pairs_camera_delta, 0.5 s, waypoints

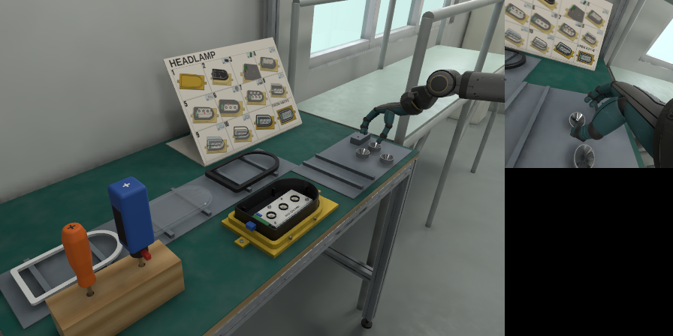R 328 -91 1008, -40 86 31, -39 -47 79, 50, tips 13 8 104, 20 70 105, 5 71 105. Base. Camera 507, 1 -86 -51

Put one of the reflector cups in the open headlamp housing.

position x=+16 y=-3 z=+21 rotation rx=+0.5 ry=+1.0 rz=-0.3 grip=-1 thumb thumb_x=+0 thumb_y=+0 thumb_z=+0 index index_x=+0 index_y=+0 index_z=+0 middle middle_x=+0 middle_y=+0 middle_z=+0 | base forward=+0 left=+0 turn_left=+0.0
